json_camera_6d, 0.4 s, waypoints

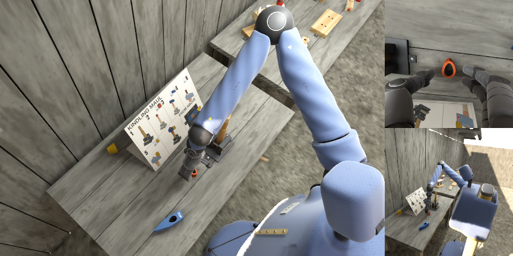R 0 185 1293, -6 47 88, -59 69 -41, 61, tips 0 -43 177, 15 41 178, -15 41 178. Base. Camera 1296, 6 -47 -88
{"arm": {"position": [0.000, 0.185, 1.293], "rotation": [0.805, 0.543, -0.239, -0.591, 0.695, -0.410], "gripper": 0.061, "thumb": [0.000, -0.043, 0.177], "index": [0.015, 0.041, 0.178], "middle": [-0.015, 0.041, 0.178]}, "base": [0.000, 0.000, 0.000]}

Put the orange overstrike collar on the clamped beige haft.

{"arm": {"position": [-0.002, 0.203, 1.327], "rotation": [0.806, 0.543, -0.237, -0.589, 0.694, -0.414], "gripper": 0.047, "thumb": [0.000, -0.035, 0.177], "index": [0.015, 0.034, 0.178], "middle": [-0.015, 0.034, 0.178]}, "base": [0.000, 0.000, 0.000]}
